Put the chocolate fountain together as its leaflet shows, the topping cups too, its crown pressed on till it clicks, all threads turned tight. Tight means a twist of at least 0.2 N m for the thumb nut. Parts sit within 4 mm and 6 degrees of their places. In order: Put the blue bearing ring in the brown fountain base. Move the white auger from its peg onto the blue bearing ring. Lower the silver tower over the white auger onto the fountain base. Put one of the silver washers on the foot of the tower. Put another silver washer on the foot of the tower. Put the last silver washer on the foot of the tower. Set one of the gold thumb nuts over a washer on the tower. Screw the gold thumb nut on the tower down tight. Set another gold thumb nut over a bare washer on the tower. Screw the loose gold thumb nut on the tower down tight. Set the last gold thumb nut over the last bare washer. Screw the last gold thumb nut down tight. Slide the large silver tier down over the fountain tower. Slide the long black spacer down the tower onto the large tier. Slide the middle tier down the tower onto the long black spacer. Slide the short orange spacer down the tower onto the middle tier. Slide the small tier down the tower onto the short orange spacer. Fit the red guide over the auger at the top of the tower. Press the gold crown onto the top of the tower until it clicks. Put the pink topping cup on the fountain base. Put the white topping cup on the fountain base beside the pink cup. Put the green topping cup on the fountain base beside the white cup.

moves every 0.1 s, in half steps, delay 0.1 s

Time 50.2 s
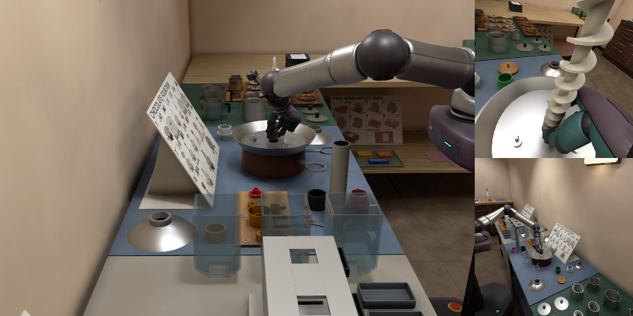C523 R530638614472592528571500570020t515527624i524561625m506562625r489543555l478542551e577559513

hold
R502500502
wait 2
Rt500506499i500497499m500498499
Rt500501500i500500501m500499500
Rt500498500i500502500m500502500
Rt500496500i500504500m500504500
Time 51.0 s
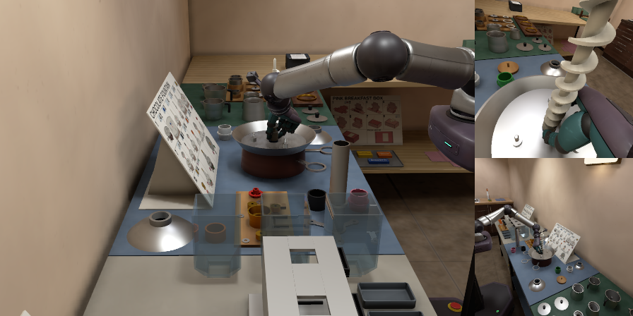C523 R530638614472592528571500570022t515526624i524562626m506562625r489543555l478542551e577559513

Rt500493500i500510499m500510500r500499502l500499501
Rr501496503l501498505
Rt500498500r500499505l500499504
Rt500501500r500499504l501498504
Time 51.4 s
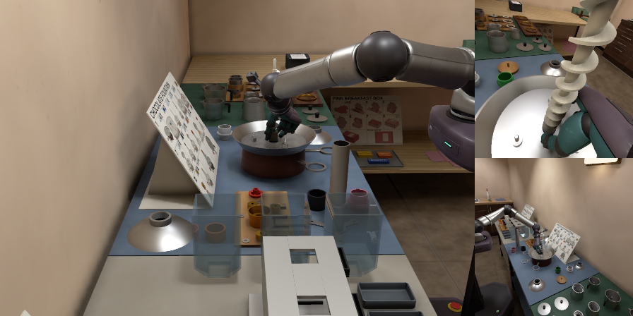C523 R530638614472592528571500570038t515520624i524572625m506572625r490540559l478540554e577559513

R507494497r500500506l501499504
R514486490r500499505l501499504
R522474480r500500504
R532462471
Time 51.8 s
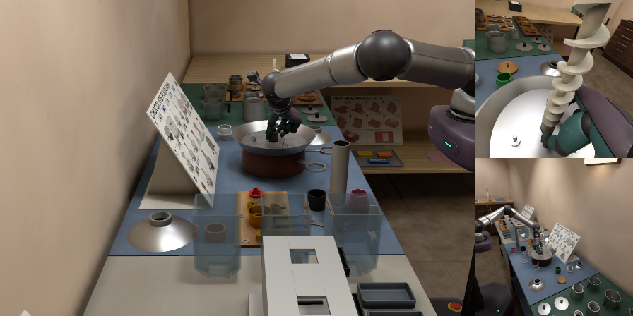C523 R531637614472592528571500570037t515521624i524573625m506572625r490540565l479539558e577559513

R533458467r500500501l500500501
R532460469
R525470476
R517482487
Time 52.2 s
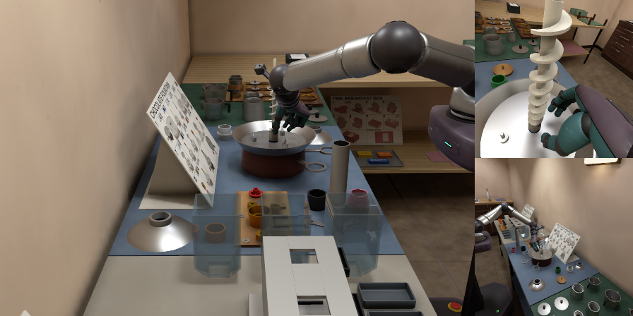C523 R536630608472592528571500570037t515521624i524573625m506572625r490540566l479539560e583553507

hold
hold
hold
R507492485498498500500t500494500i500506500m500506500
R513486464496496497500t500486500i500514500m500514500
